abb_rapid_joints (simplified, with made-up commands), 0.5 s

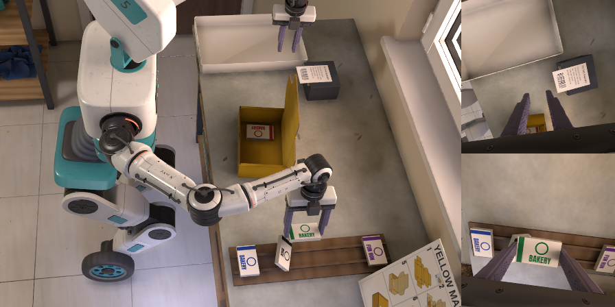R joints 104 46 -99 67 87 -98 -74, 565 -416 100, 1 -20 -98, 100 5 0, 89. L joints 111 25 -92 59 -77 105 -58, 567 203 203, 1 0 -100, 100 -6 1, 35. Torso joints 209. Base. Camera 203 -1147 1613, 9 55 -83, 100 -5 7
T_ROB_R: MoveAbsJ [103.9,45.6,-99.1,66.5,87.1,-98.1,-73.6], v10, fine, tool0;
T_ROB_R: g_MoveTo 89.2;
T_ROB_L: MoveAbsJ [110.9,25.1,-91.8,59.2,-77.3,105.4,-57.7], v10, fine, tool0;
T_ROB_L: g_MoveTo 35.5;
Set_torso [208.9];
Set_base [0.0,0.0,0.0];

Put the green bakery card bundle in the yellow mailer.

T_ROB_R: MoveAbsJ [107.3,49.8,-94.5,94.7,97.0,-102.5,-45.7], v300, fine, tool0;
T_ROB_R: g_MoveTo 83.3;
T_ROB_L: MoveAbsJ [110.8,25.2,-91.8,59.5,-77.4,105.2,-57.6], v10, fine, tool0;
Set_torso [210.1];
Set_base [0.1,0.0,0.0];
